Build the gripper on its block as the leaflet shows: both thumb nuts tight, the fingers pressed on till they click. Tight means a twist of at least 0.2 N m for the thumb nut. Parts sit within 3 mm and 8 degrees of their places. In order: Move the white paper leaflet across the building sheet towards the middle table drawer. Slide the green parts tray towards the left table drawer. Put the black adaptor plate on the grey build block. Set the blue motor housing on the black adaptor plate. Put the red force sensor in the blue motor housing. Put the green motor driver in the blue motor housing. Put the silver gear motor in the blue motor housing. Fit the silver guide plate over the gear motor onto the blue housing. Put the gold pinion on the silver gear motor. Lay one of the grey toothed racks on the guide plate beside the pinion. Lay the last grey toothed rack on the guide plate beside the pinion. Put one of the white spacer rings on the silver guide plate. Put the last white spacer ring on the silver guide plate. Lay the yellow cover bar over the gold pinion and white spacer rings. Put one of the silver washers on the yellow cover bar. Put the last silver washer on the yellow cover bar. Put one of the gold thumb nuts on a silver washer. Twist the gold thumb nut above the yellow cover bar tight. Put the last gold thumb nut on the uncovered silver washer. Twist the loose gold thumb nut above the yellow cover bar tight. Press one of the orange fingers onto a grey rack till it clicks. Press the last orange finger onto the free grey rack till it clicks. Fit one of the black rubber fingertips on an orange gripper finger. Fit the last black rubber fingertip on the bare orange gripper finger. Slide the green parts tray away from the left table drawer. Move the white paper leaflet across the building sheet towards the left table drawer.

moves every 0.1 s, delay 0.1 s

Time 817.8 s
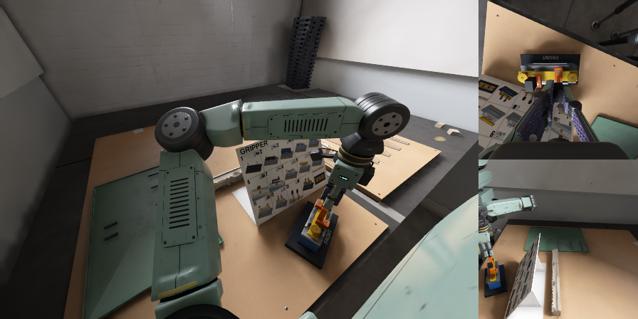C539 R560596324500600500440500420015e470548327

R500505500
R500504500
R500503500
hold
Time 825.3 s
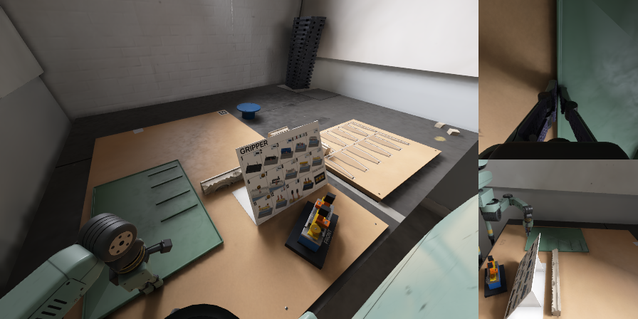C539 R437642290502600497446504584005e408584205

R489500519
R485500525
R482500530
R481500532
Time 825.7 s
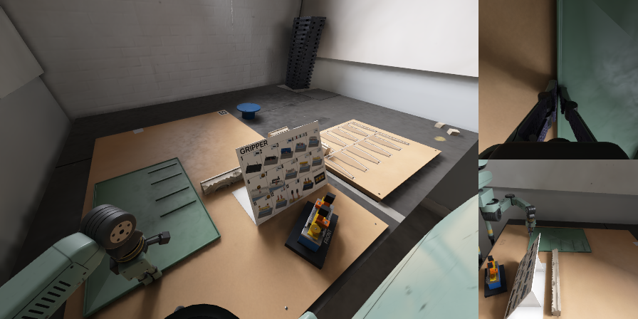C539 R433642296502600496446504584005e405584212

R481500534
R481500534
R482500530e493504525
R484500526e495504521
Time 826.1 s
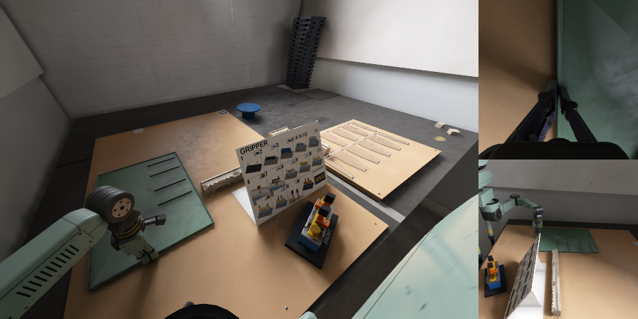C539 R426642309502600496447504584005e401583224

R487500521
R490500518
R492500514
R495500509
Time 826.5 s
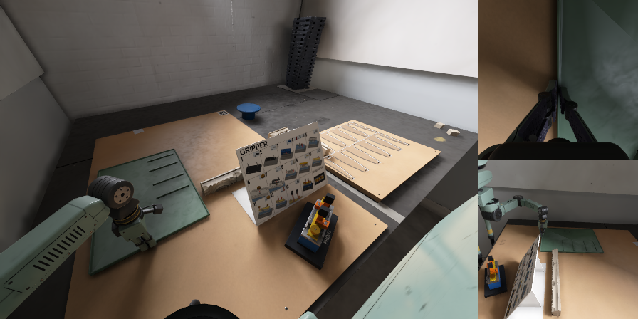C539 R420643318502600496447504585005e399585232

R497500505
hold
hold
R499500502500499500514
R500500501
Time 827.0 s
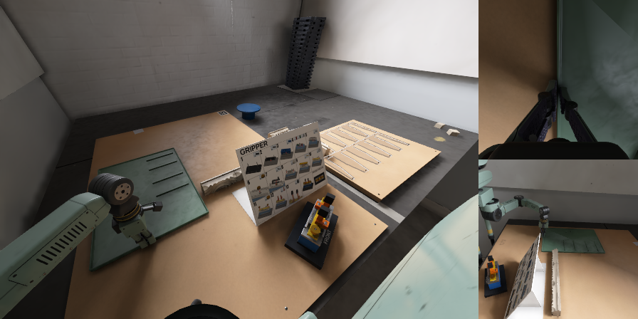C539 R419643320502600497447504585005e399585233

hold
R500500500501500500500
hold
hold
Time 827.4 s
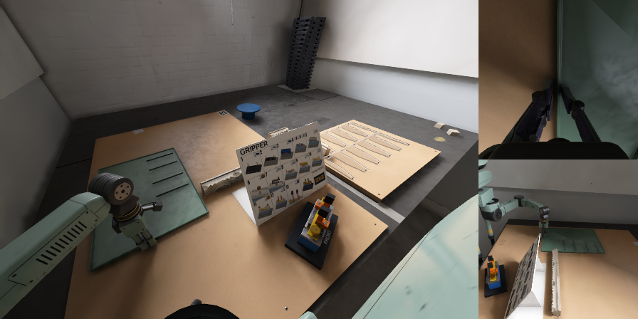C539 R420642320502600497446504584019e399585233

hold
hold
R501491501
R502480502
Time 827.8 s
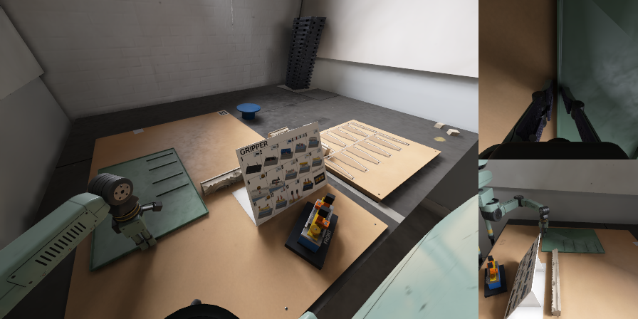C539 R420642320502600497446504584019e399585233

R506465504
R512453507499500499508
R522452513499499497500
R532455519499499494500e504463528
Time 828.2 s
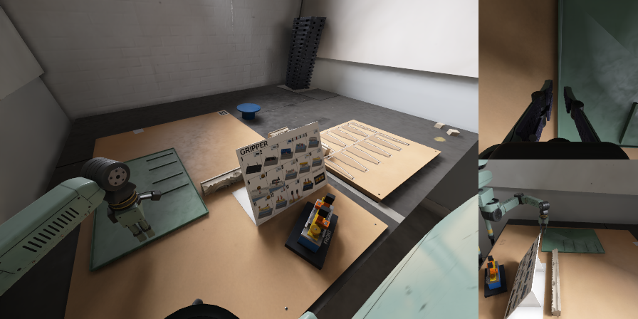C539 R422628321502600497446504584021e399577236

R538461523499499493500e506463532
R542463525499498493500
R544464527498498492500
R542466526498498492500
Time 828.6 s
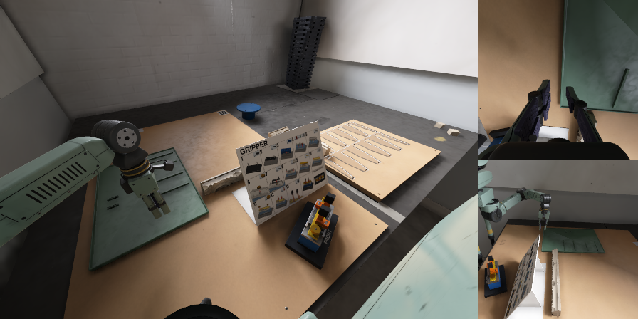C539 R439609331511599496445510583028e401563250

R543466526499498493500
R543466526500498493500
R544464526499498492500
R542465526499498492500e515494539
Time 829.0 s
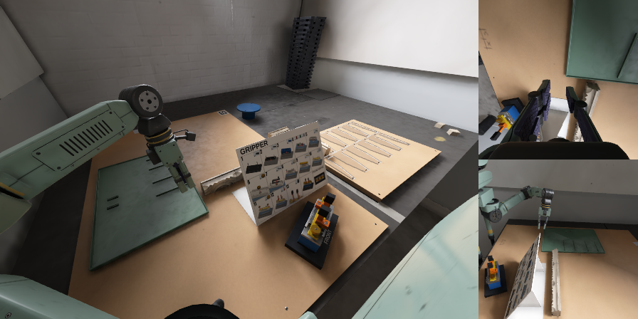C539 R458593343522597494444518581028e406556267

R543466527499498492500e518493539
R545468527499499492500
R547472529500498492500
R548479532500498491500
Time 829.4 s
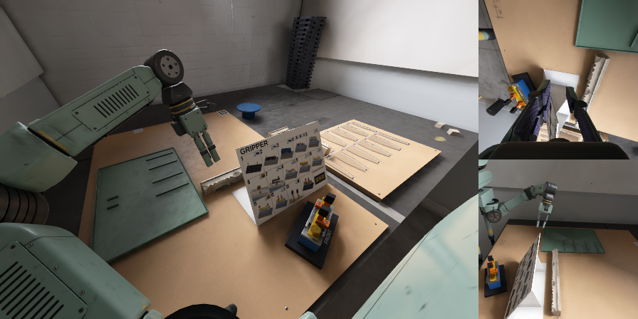C539 R477578354533594492445526579028e414551285

R547489534499498490500
R548497535499498489500
R548503536499498489500
R550506537499498489500
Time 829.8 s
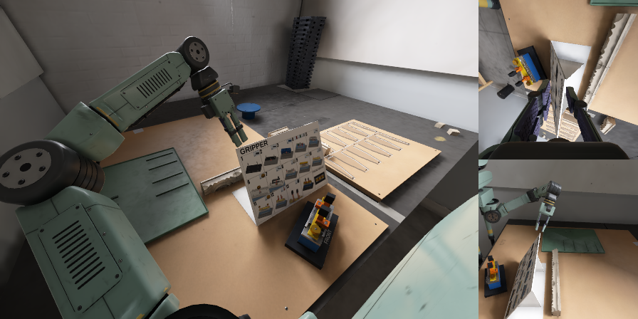C539 R498572369547588492447535577028e426551302

R549508537499498489500
R545508535499498490500
R538507530500498491500
R530506524500498493500
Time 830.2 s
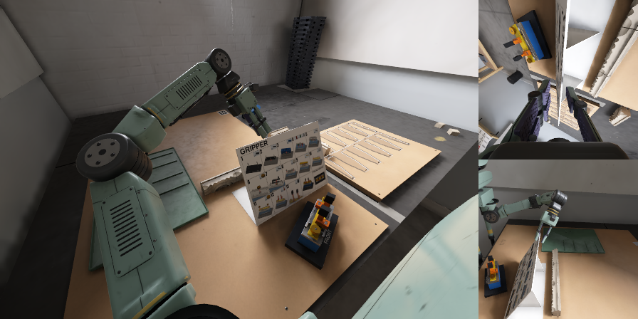C539 R519574385560579490452546575028e440557317

R520504517500498495500
R512503511
R505502505501499499500
hold
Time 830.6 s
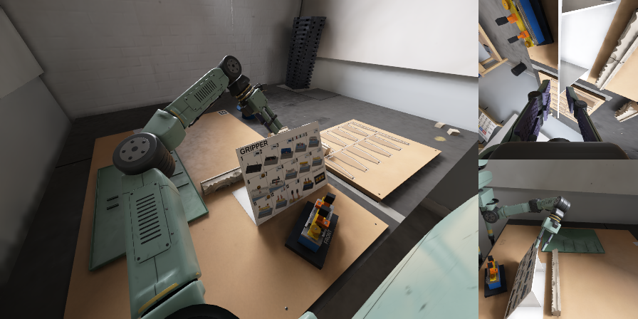C539 R529575392566574491454550574028e447560323

hold
hold
hold
R504505500500500500496
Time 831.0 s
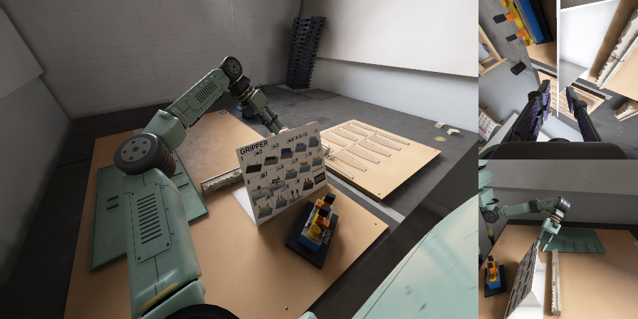C539 R529576393566574492454549574028e447560323

R509510499
R512514498
R513515498
R513513498
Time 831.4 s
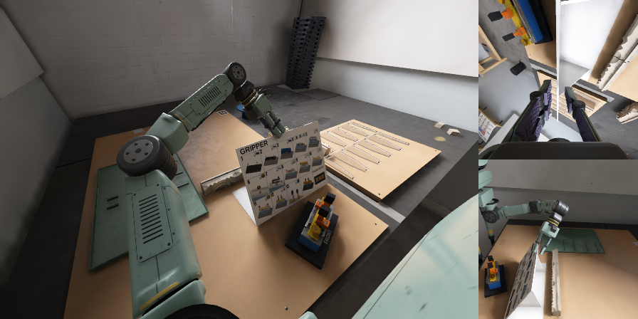C539 R533580392566574492454550574024e447562324

R510511499
R506508499
R504505499
hold
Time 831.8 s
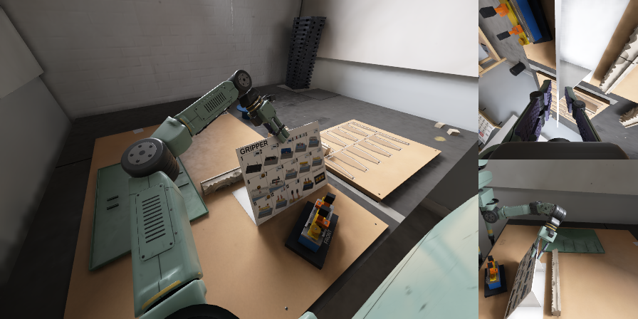C539 R537585392566574492454549574024e448564325

hold
R500500500500500500476
hold
hold
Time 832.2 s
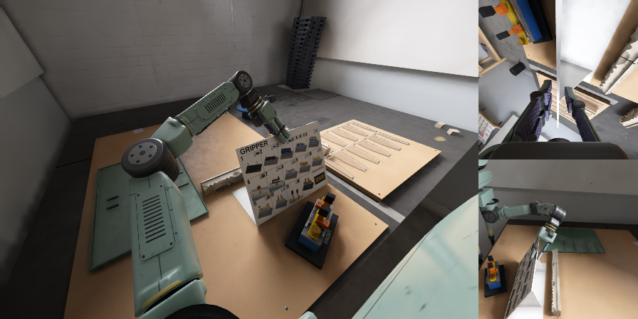C539 R538585392566574492454549574021e448565325

hold
hold
hold
hold
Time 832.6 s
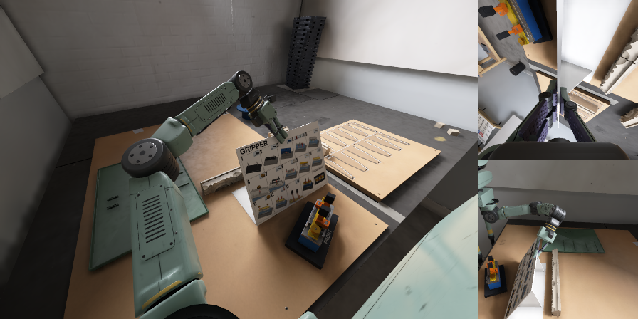C539 R538585392566574492454550574003e448565325

hold
hold
hold
R500494500
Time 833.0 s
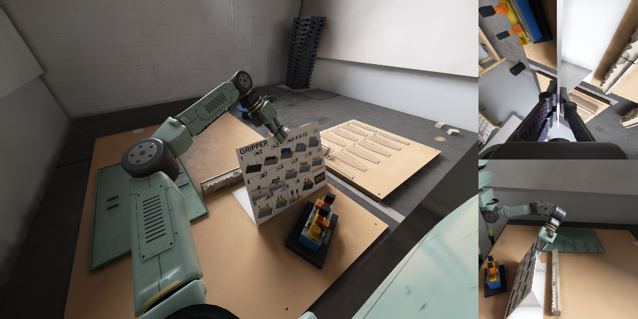C539 R538585392566574492454550574003e448565325

R499488500
R498484498
R495485495
R486489488500499499500
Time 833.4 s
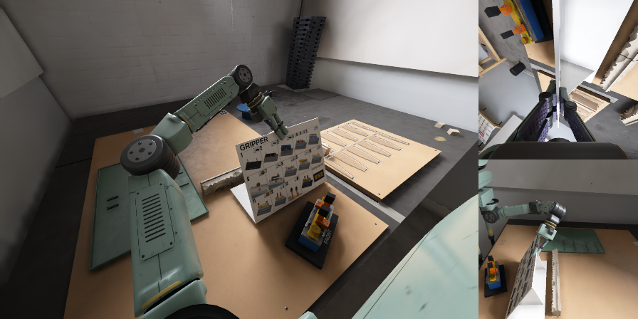C539 R537580391566575492454549574003e449562325

R477493480500498499500e470496481
R468497472499497499500e461498474
R464498467499497499500
R460499464499497500500
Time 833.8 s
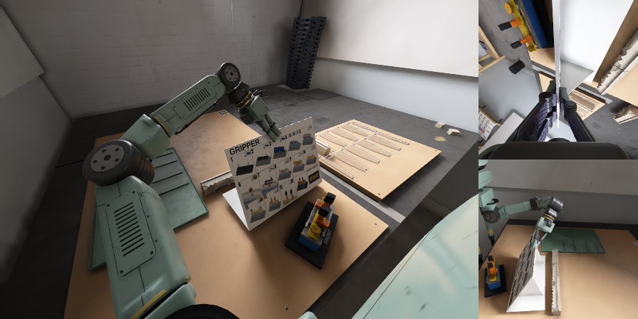C539 R526578381567574495451549572003e437561317

R460499464499497500500
R461499464498497500500
R461499464499498500500
R459499463499498500500
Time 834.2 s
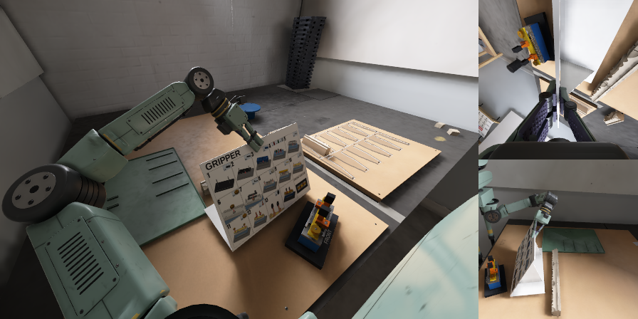C539 R509578365567574499447549569003e419562299

R459499463
R461499464499500499500
R460499464
R460499464e483511457
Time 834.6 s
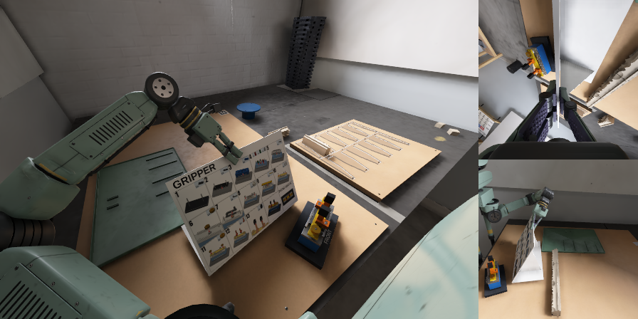C539 R491578349567574500446549568003e407566280

R460499463e486510457
R460500463499501500500e489512459
R461499464499502500500e491514460
R459500463499502499500e493516459
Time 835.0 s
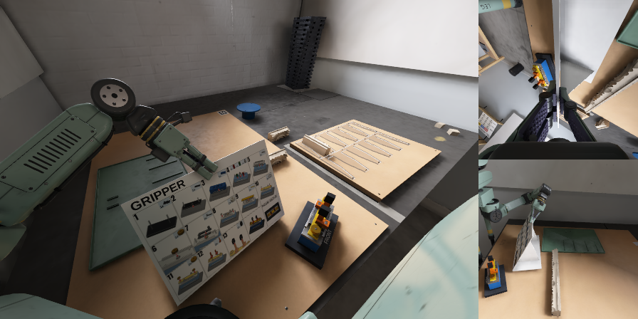C539 R474578333567574499446549568003e401571261

R461500463499502499500
R461500462499503500500
R462500462500504499500
R463500463500504499500e503503462
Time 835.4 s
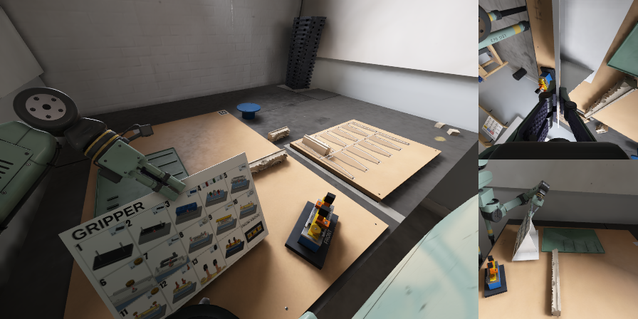C539 R457578316567574497448549570003e399577244

R463500463499504500500e507485454
R467500465499503500500e510478457
R473500472499503500500e511478464
R477502477499503500500e510482473
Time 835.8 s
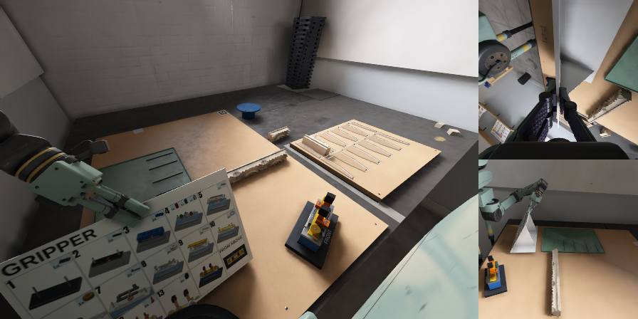C539 R442578301567574494452549573003e401574226

R482504482e509486479
R487507486e509487481
R491509489e509487483
R494509492e507490488
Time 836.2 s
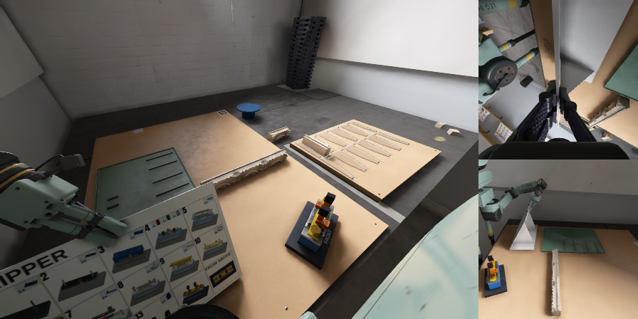C539 R435581293567574492454549573003e406568215

R496508494e505493492
R498507497e504493495
R499505499e503493498
Re502494499
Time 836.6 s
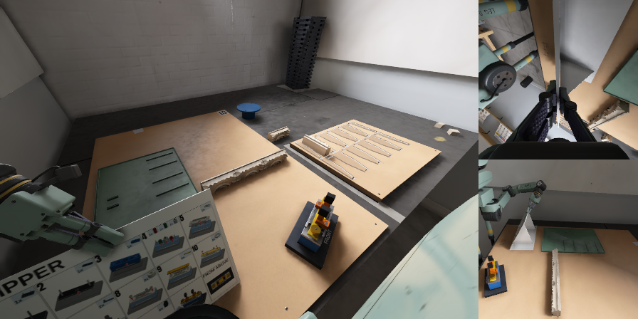C539 R434584291567574492454550573003e408565211

R500500500500501500500
R500500500
hold
R500500500501500500520
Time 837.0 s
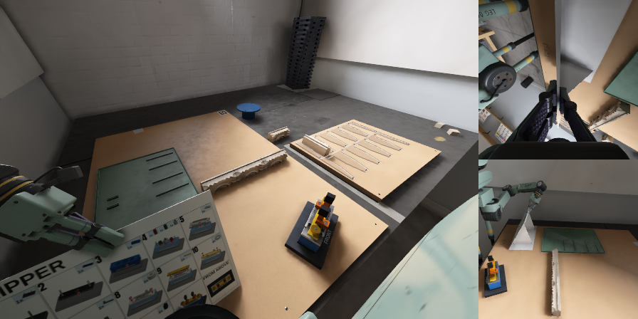C539 R434585291567574491454550573003e409563211

hold
hold
hold
hold
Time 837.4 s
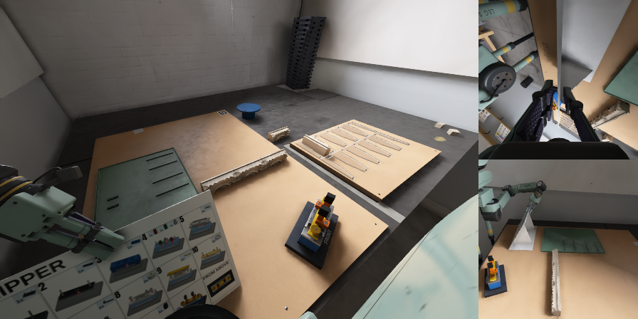C539 R434585291567574492454550574023e409564210

hold
R499499500500500500514
R495495501
R490488502
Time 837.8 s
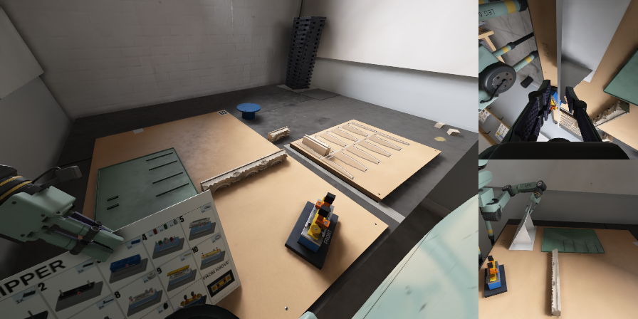C539 R433585291567574492454550574030e409564210

R485482503500500501500
R486478504500500502520
R500476510500500506500e504476511
R515475515501500511500
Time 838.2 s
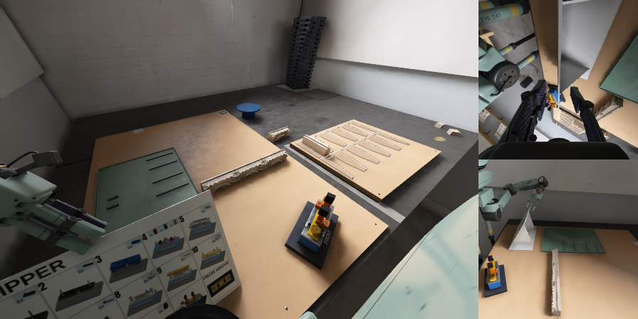C539 R428576293565575492453548574047e408560214

R522476516502500513500
R520481514502500511500
R514487510501500507500
R509492506500500504500e500495507
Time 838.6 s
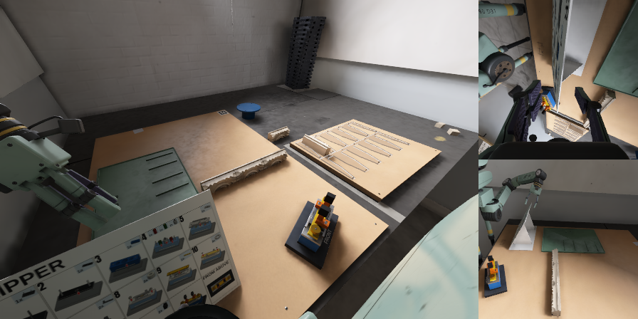C539 R436567299551586494446538575060e412547219

R505496503
hold
R500500500501500500500
hold
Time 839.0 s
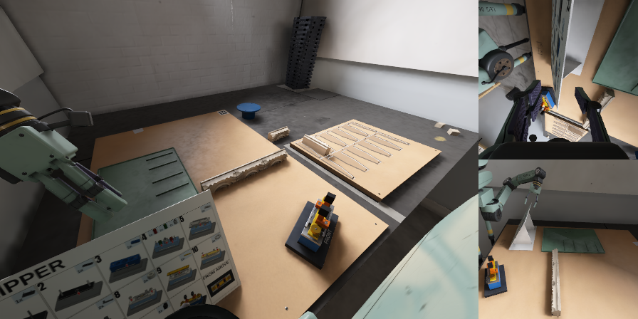C539 R438565301549587494445537575060e412546221

R499500500500500500500
hold
hold
hold
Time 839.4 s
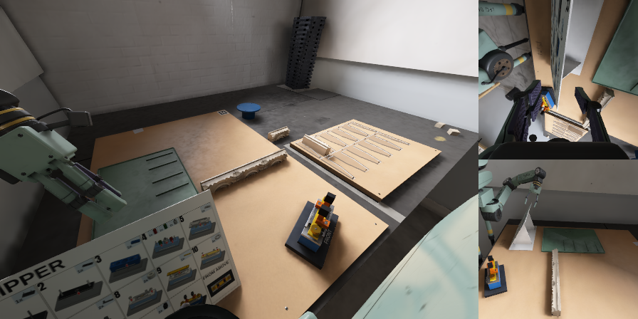C539 R438565301549587494445536575060e412546220

hold
hold
hold
hold
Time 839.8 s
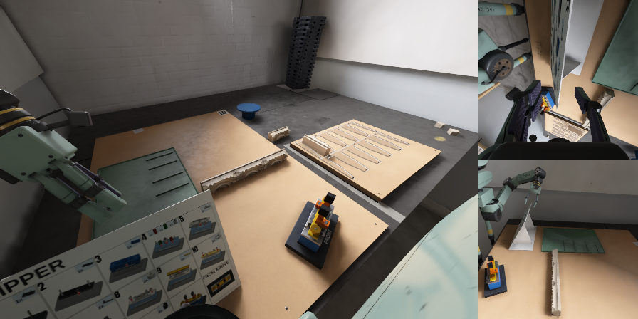C539 R438565301549587494445536575060e412546220

hold
hold
hold
hold
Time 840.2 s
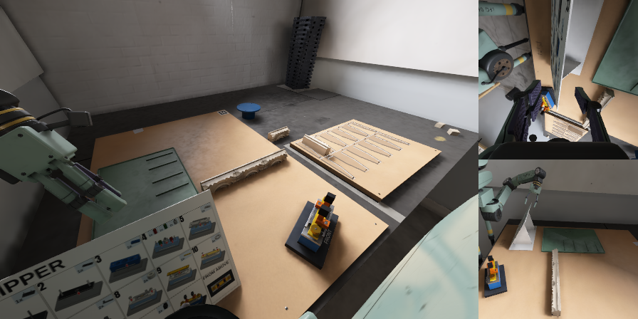C539 R438565301549587494445536575060e412546220

done
